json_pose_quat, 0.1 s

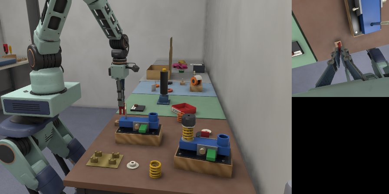R 310 137 127, 0 0 -100, -1 -100 0, 5. Base. Camera 603 -909 483, -16 94 -29, 99 16 -1
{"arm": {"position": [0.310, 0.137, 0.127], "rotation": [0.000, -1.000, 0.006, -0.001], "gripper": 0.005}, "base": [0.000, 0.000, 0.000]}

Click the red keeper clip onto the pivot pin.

{"arm": {"position": [0.347, 0.109, 0.148], "rotation": [-0.001, -1.000, 0.003, 0.000], "gripper": 0.000}}
